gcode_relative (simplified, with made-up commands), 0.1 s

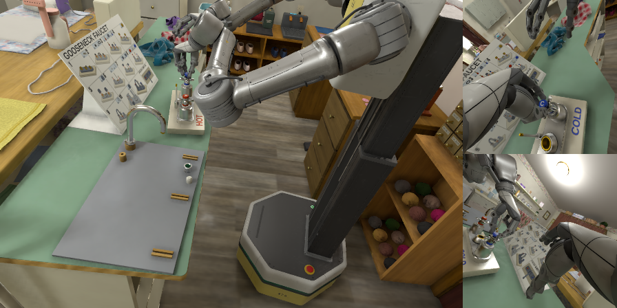R 698 -210 1031, 27 55 -79, 35 70 62, 104, tips 9 -10 133, 25 112 135, 6 113 135, -11 113 131. L 630 -29 980, 0 0 -100, -90 45 0, 13, tips 16 -37 134, 26 -68 136, 6 -64 135, -11 -46 61. Base. Camera 266 935 1479, 11 -75 -66, -96 -25 12

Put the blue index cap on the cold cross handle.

T2 G91 G1 X0.1 Y-0.1 Z-1.5 A0.0 B0.0 C0.0 S0.2
